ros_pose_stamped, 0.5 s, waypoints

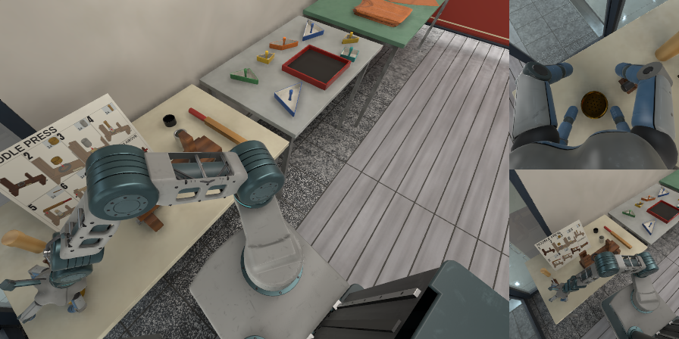R 409 495 60, 27 58 -77, 42 -79 -45, 102, tips 0 -61 158, 60 0 158, 0 60 157, -60 0 157. Base. Camera -7 117 792, 41 -36 -83, -66 -75 0
pose: {position: {x: 0.4094, y: 0.4951, z: 0.0595}, orientation: {x: -0.925, y: -0.165, z: -0.196, w: 0.280}}
gripper: {position: 0.1019}
thumb: {thumb_x: 0.0000, thumb_y: -0.0605, thumb_z: 0.1577}
index: {index_x: 0.0603, index_y: 0.0000, index_z: 0.1575}
middle: {middle_x: 0.0000, middle_y: 0.0604, middle_z: 0.1573}
ring: {ring_x: -0.0604, ring_y: 0.0000, ring_z: 0.1573}
base: {forward: 0.0000, left: 0.0000, turn_left: 0.000}

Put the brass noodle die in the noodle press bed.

pose: {position: {x: 0.4114, y: 0.5005, z: 0.0521}, orientation: {x: -0.924, y: -0.165, z: -0.198, w: 0.282}}
gripper: {position: 0.1023}
thumb: {thumb_x: 0.0000, thumb_y: -0.0600, thumb_z: 0.1575}
index: {index_x: 0.0605, index_y: 0.0000, index_z: 0.1573}
middle: {middle_x: 0.0000, middle_y: 0.0605, middle_z: 0.1571}
ring: {ring_x: -0.0605, ring_y: 0.0000, ring_z: 0.1571}
